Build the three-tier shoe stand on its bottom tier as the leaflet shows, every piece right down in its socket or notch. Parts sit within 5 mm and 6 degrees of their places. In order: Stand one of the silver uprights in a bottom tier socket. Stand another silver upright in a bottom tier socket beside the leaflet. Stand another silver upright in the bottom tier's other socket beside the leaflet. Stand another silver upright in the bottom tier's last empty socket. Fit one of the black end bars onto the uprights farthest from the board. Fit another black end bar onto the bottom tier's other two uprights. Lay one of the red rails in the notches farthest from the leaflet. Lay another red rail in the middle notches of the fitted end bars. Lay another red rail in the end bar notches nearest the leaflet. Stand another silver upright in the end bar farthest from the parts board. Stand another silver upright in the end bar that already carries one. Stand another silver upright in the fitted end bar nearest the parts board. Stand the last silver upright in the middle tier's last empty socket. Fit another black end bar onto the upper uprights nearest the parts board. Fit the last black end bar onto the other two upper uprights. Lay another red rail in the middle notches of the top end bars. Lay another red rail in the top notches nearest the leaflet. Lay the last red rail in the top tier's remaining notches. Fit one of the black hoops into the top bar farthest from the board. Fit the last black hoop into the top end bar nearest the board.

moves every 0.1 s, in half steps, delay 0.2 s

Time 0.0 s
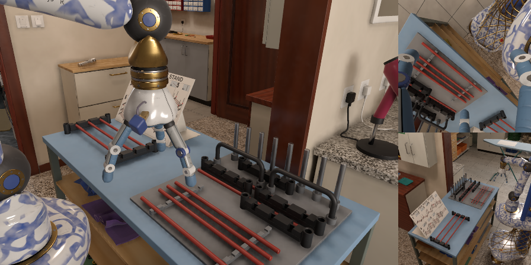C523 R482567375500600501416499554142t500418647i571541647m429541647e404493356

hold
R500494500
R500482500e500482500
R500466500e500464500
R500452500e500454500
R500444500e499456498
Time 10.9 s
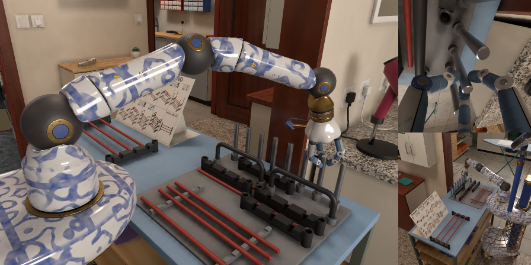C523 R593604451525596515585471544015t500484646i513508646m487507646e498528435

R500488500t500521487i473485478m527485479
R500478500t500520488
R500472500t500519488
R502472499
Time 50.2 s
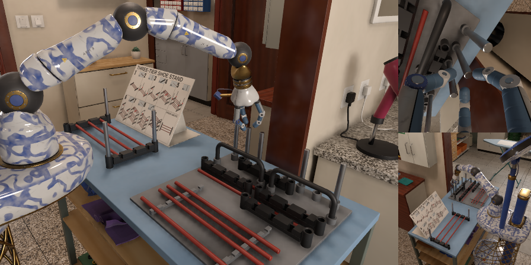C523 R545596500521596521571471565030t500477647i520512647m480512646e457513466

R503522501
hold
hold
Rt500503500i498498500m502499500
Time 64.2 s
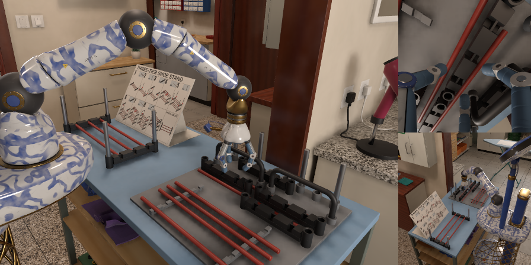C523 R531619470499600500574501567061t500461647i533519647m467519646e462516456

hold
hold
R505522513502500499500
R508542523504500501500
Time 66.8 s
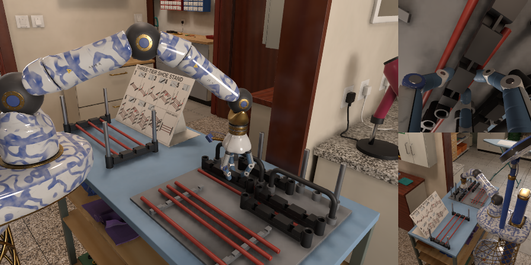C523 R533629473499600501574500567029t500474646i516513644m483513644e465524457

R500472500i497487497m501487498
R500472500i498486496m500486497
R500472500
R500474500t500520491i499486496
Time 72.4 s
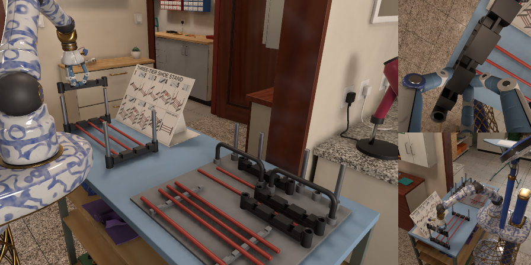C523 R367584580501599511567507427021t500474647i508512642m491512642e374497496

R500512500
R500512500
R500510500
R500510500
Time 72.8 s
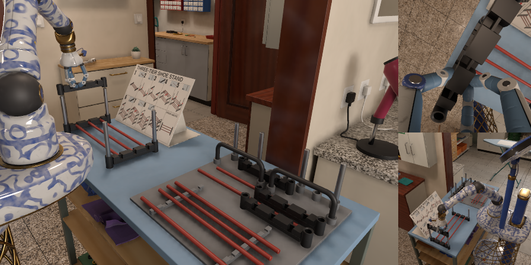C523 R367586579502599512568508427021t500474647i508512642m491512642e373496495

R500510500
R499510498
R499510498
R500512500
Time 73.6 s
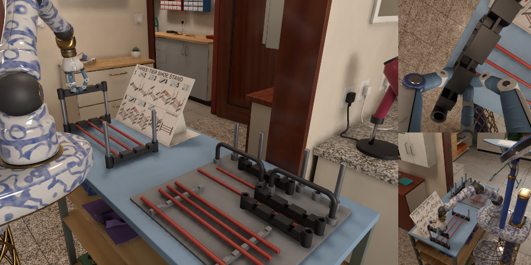C523 R367591579502599512568508427021t500474647i508512642m491512642e373497497

hold
hold
hold
Rt500511496i497494498m503494498
Rt500502500i499499500m501499500
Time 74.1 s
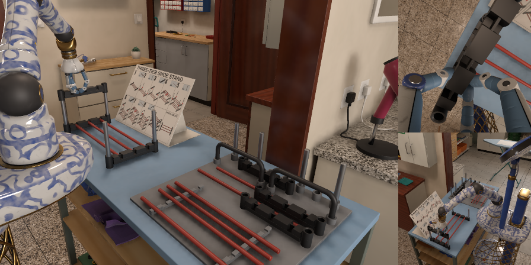C523 R367592579502599513568508427022t500473647i509512642m491512642e373498497

Rt500499500i501500500m499500500
Rt500499500i501501500m498501500
Rt500498499i502501500
Rt500498499i503501500m497501500
Rt500493499i512504502m488504502
Rt500490500i518505503m482505504
Rt500494500i517505503m483505504
Ri512503503m488503503
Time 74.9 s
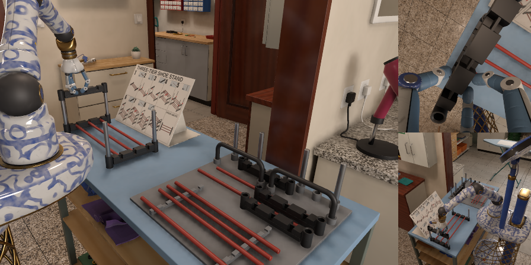C523 R367592579502599513568508427035t500467647i515515643m484515643e373498497

Ri507501502
Rm496500501
R499492498
R499474496
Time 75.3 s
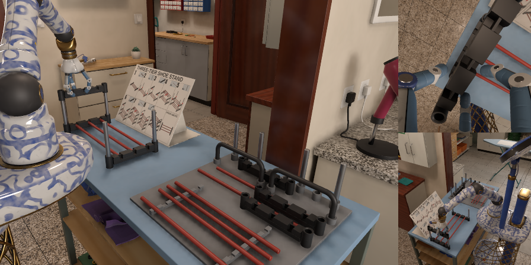C523 R367592579502599513568508427056t500463647i530518647m470518646e373498497

R504458492t500498500i503501500m498501500
R515454482
R535462467
R559476445i501501500m499501500
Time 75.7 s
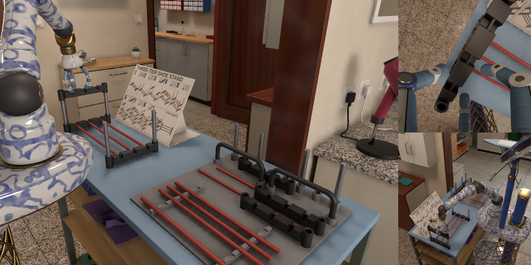C523 R367586578502599513568508427059t500462647i532518647m468518647e373496495

R579488430
R589498422498500501500
R591504422
R589508422497496499500
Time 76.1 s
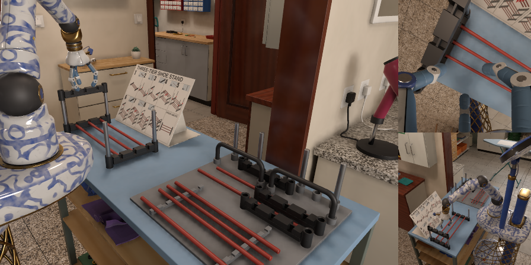C523 R380582566502599513568508427062t500461647i534519647m467519647e379487486

R587510421497490499500
R587512421497484497500
R588514423496480495500
R588518423496476495500
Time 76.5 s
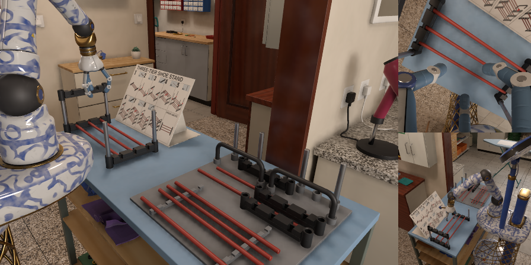C523 R399584550502599513571508431062t500461647i534519647m467519647e386480475

R586520424496474495500
R586520424496474495500
R588520423496474495500
R588520423496474495500
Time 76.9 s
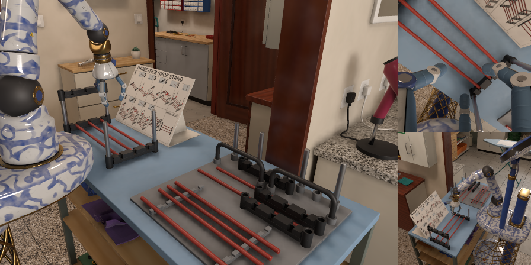C523 R417588534503599512583505444062t500461647i534519647m467519647e393476467

R588522423495472493500
R586524425497472492500
R586524424497470492500
R588524423496470495500
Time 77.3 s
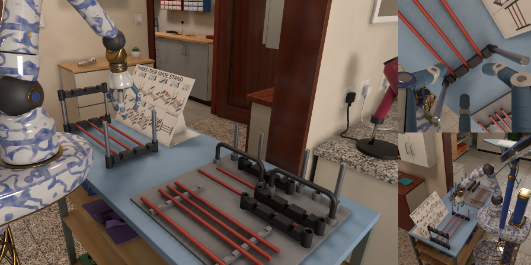C523 R435593519504599512592500461062t500461647i534519647m467519647e399475462

R588522423496472495500
R588524423495472493500
R586524424495470493500
R584524426495470493500
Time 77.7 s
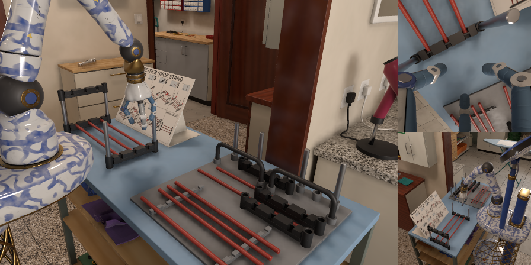C523 R454598503506599511598497481062t500461647i534519647m467519647e407476461

R586522425496472495500e552516497
R586522424496472495500
R586522424495472493500
R586522424495472493500
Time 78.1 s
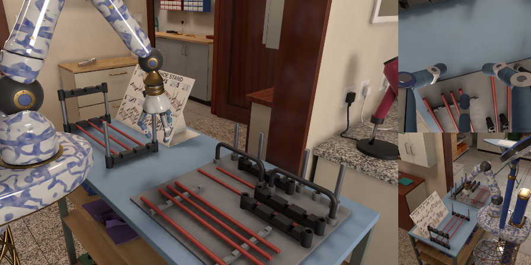C523 R472602487507599511600493502062t500461647i534520647m467519647e417479460

R586522424496472495500
R586522425496474495500
R586520425496474495500
R586520424495474493500
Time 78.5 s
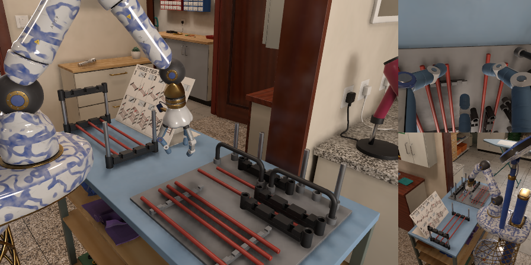C523 R491607472508599510597489523062t500461647i534519647m467519647e431484455

R588520423497474492500
R588518425498474494500
R588518425496474495500
R588516425496474495500
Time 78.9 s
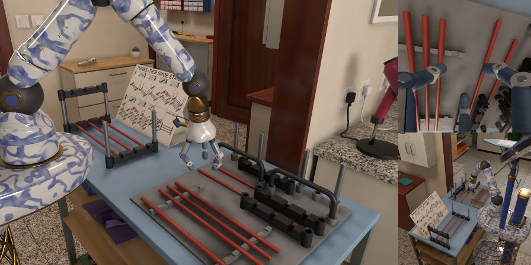C523 R509611456510599510590486541062t500461647i534519647m467519647e444491448

R587516427495476493500
R589516427495476493500
R589516427496478495500
R588514429498482494500
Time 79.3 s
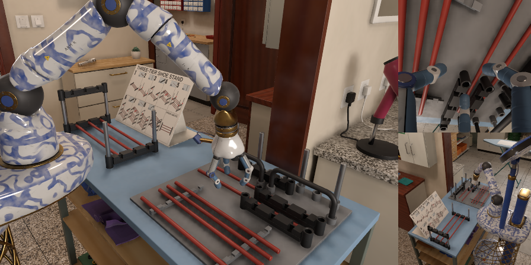C523 R528615440512599510581485557062t500461647i534520647m467519647e455502438

R581512434498486494500
R564512448
R540508469499498498500
R519504489
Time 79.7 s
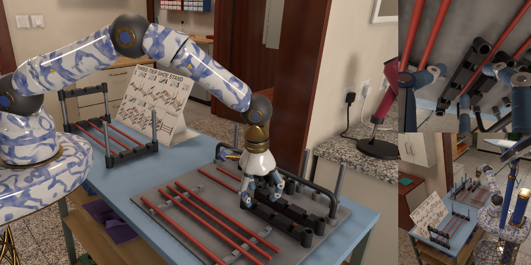C523 R545618426513599510573484567062t500461647i534520647m467519647e465517429

hold
hold
R500498500
hold
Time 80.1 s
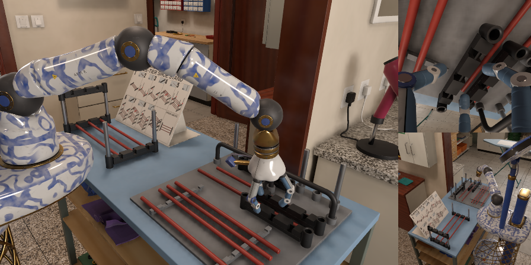C523 R549618423513599510573484567062t500461647i534520647m467519647e467524427

R500500500
R508510510502500499500
R515522520504502501500
R517534519504502501500
R513540514504500499500
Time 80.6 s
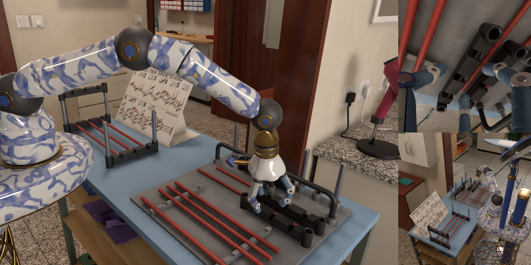C523 R550619424513599510573483567062t500461647i534520647m467519647e468525427

R508538510
R506530504
R503518501
hold
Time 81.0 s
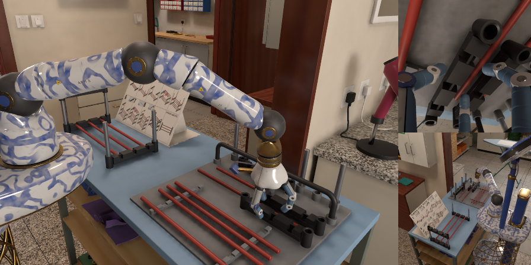C523 R552627427513598513573481566062t500461647i534520647m467519647e470532427

hold
Rt500502500i498499500m501499500
Rt500505500i495497500m504497500
hold
Rt500505500i495497500m504498500
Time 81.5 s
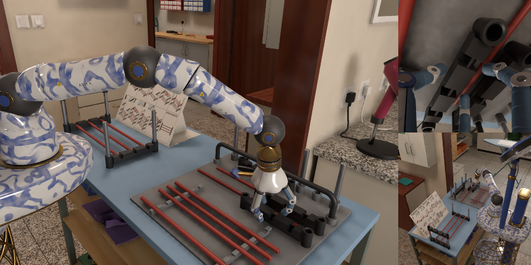C523 R553629427514598513573481566062t500461647i534519647m467519647e471534427

Rt500505500i495497500m504498500
Rt500505500i495497500m504498500
Rt500505500i495497500m504498500
Rt500505500i495497500m504498500
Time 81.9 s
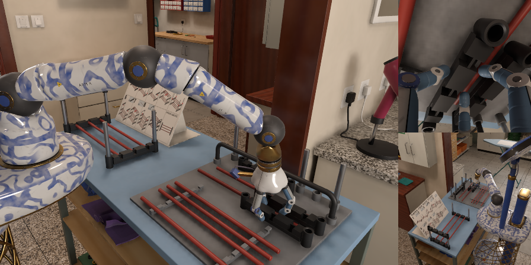C523 R553629427514598513573481566050t500467647i528516647m471517647e471534427

Rt500505500i495497500m504498500
Rt500500499i495497500m504498500
Rt500499499i495496499m504497500
Ri494496499m504497500
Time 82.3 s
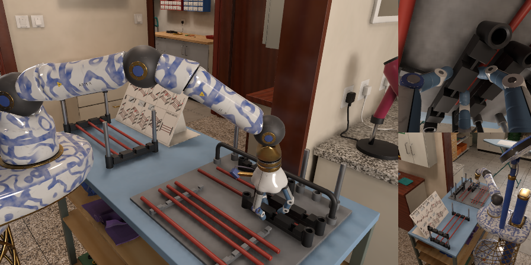C523 R553629427514598513573481566040t500472647i523514647m476514647e471534427

Ri494496499m504497500
Rt500500501m505498500
Ri495496499m501500500
Ri495496500
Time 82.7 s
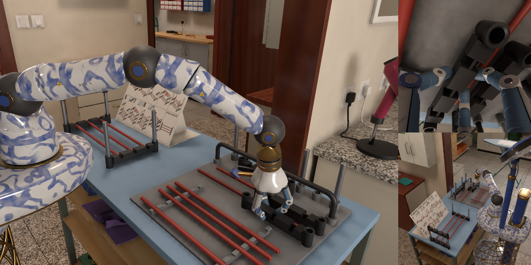C523 R553629427514598513573481566035t500470646i518512647m480511647e471534427

Rt500501499
Ri494496499
Rt500501499i493495498
Rm499500500
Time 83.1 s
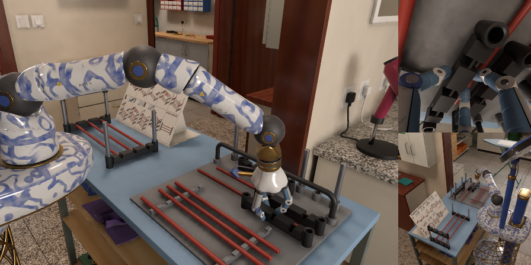C523 R553629427514598513573481566032t500469647i515510648m481511647e471534427

Rt500501500i494495499
Ri494495499
Ri494494499
Ri493494498
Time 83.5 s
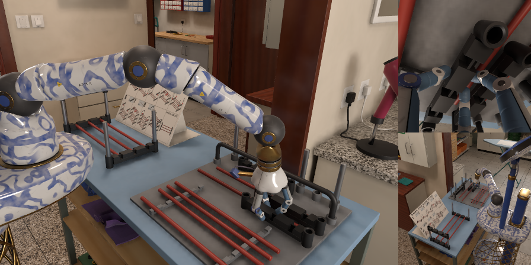C523 R553629427514598513573481566031t500468647i512509648m480511647e471534427

Rt500506498i492493494m506496497
Rt500513496i485489489m514492493
Rt500519493i479485483m520488489
R501492502i481485485m516491491
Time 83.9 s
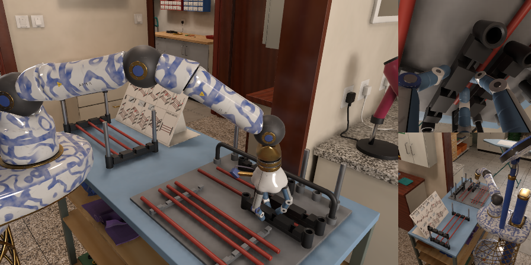C523 R553629427514598513573481566028t500467647i509508649m481511646e471534427

R501480502t500519493i487485489m509494495
R500472500i488486490m511494494
R500470500i489486491
R500470500
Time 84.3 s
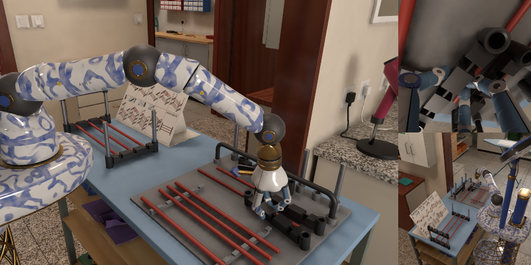C523 R553627427514598513573481566018t500468647i501507644m490506642e470533427

R500472500
R500480500i489485490
R500490500
hold
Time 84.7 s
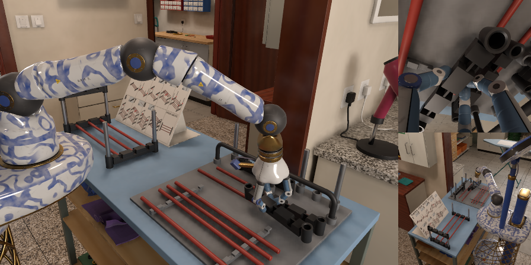C523 R553622427514598513573481566018t500468647i502507645m490506642e469529427

Ri490484490
hold
R483494512
R463488528500502500500
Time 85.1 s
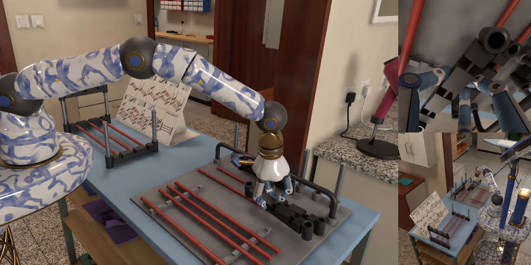C523 R553620427514598513573481566017t500468647i502507645m490506642e469529428

R440478546501510502500
R424472560502520506500i491483490
R414466568502528506500
R410464571501534508500
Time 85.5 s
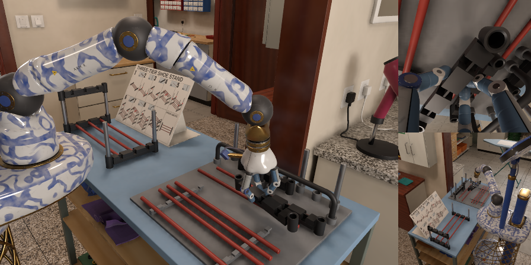C523 R544618434514598513576481562017t500468647i502507645m490506642e466519430

R413462573501536508500
R416460574501538510500i492483491
R417458573501538508500
R416458574501540508500
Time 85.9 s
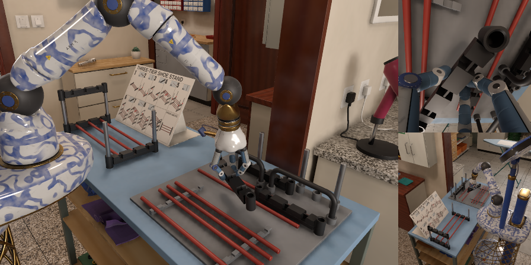C523 R526611449512599511589484542017t500468647i502506645m491506642e455502441

R416458574501540508500
R417460573501540508500
R418460575501540508500i493482491m510493494
R417460578501540508500
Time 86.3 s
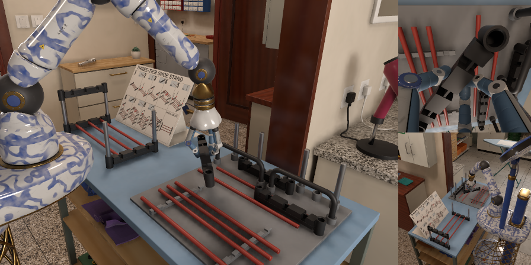C523 R508602464510599508598489515017t500468647i503506645m491506642e441490451

R417460578499540509500
R417464578498538507500
R418466580500538506500
R416468580500538506500
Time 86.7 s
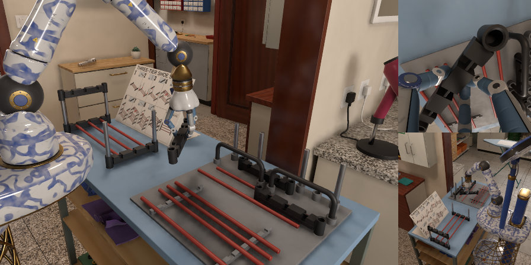C523 R490595479507600506599494487017t500468647i503506645m491506643e427482458

R415470578498536507500
R415474578498534507500
R416478580499534504500t499520492i494482491m509492493
R417480578499534504500
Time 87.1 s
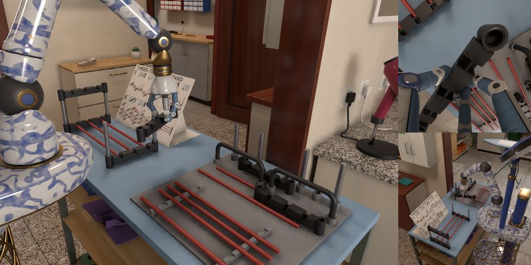C523 R472589495504600503592498462017t500468647i503506645m491506643e414478462

R423486571498532505500
R431490564498528505500
R448498550499520504500i494483492
R464502531501512502500
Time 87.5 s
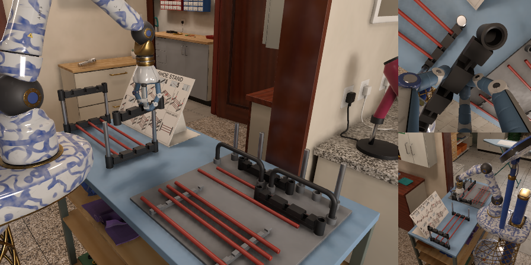C523 R455585511502600501581499441017t500468647i503505645m491505642e406477464

R481502517501506502500
hold
hold
hold
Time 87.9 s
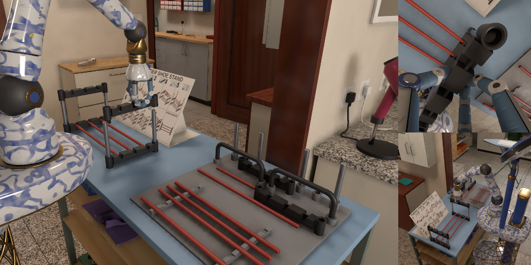C523 R448585517500600500576500435017t500468647i503505645m491505642e404477466

R499500498500502500500
R496500495501504502500i495483493m508491493
R495500491501506504500
R492500490501508504500
